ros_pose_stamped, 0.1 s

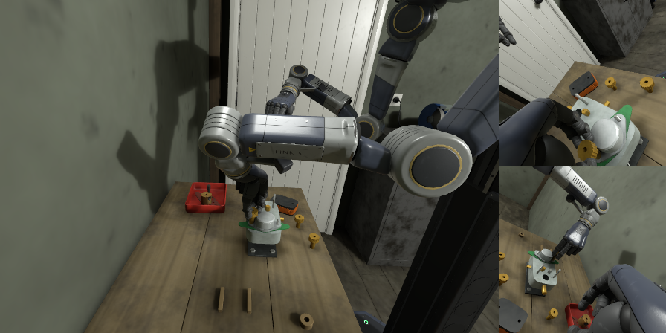R 396 -257 227, 16 27 -95, 48 82 31, 10, tips 15 29 125, 15 65 125, 6 43 74, -10 40 66, -21 39 59. L 490 36 113, 0 0 -100, 48 88 0, 17, tips 14 -31 124, 25 -62 126, 6 -62 125, -10 -43 56, -22 -42 51. Base. Camera 534 518 430, -6 -92 -39, -100 4 6
right_pose: {position: {x: 0.3961, y: -0.2573, z: 0.2271}, orientation: {x: 0.257, y: 0.954, z: 0.151, w: 0.041}}
right_gripper: {position: 0.0105}
right_thumb: {thumb_x: 0.0151, thumb_y: 0.0289, thumb_z: 0.1246}
right_index: {index_x: 0.0150, index_y: 0.0653, index_z: 0.1250}
right_middle: {middle_x: 0.0063, middle_y: 0.0434, middle_z: 0.0738}
right_ring: {ring_x: -0.0097, ring_y: 0.0404, ring_z: 0.0662}
right_little: {little_x: -0.0211, little_y: 0.0389, little_z: 0.0594}
left_pose: {position: {x: 0.4898, y: 0.0359, z: 0.1132}, orientation: {x: -0.248, y: -0.969, z: 0.000, w: 0.001}}
left_gripper: {position: 0.0165}
left_thumb: {thumb_x: 0.0143, thumb_y: -0.0306, thumb_z: 0.1237}
left_index: {index_x: 0.0248, index_y: -0.0619, index_z: 0.1257}
left_middle: {middle_x: 0.0062, middle_y: -0.0624, middle_z: 0.1250}
left_ring: {ring_x: -0.0103, ring_y: -0.0429, ring_z: 0.0556}
left_little: {little_x: -0.0219, little_y: -0.0419, little_z: 0.0505}
base: {forward: 0.0000, left: 0.0000, turn_left: 0.000}

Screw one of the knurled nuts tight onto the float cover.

right_pose: {position: {x: 0.3960, y: -0.2571, z: 0.2272}, orientation: {x: 0.257, y: 0.954, z: 0.150, w: 0.041}}
right_gripper: {position: 0.0101}
right_thumb: {thumb_x: 0.0152, thumb_y: 0.0279, thumb_z: 0.1246}
right_index: {index_x: 0.0148, index_y: 0.0649, index_z: 0.1249}
right_middle: {middle_x: 0.0062, middle_y: 0.0435, middle_z: 0.0740}
right_ring: {ring_x: -0.0097, ring_y: 0.0404, ring_z: 0.0663}
right_little: {little_x: -0.0210, little_y: 0.0382, little_z: 0.0586}
left_pose: {position: {x: 0.4897, y: 0.0360, z: 0.1133}, orientation: {x: -0.249, y: -0.968, z: 0.000, w: 0.000}}
left_gripper: {position: 0.0014}
left_thumb: {thumb_x: 0.0140, thumb_y: -0.0512, thumb_z: 0.1167}
left_index: {index_x: 0.0222, index_y: -0.0495, index_z: 0.1217}
left_middle: {middle_x: 0.0062, middle_y: -0.0547, middle_z: 0.1218}
left_ring: {ring_x: -0.0106, ring_y: -0.0432, ring_z: 0.0554}
left_little: {little_x: -0.0215, little_y: -0.0418, little_z: 0.0505}
base: {forward: 0.0000, left: -0.0002, turn_left: 0.000}
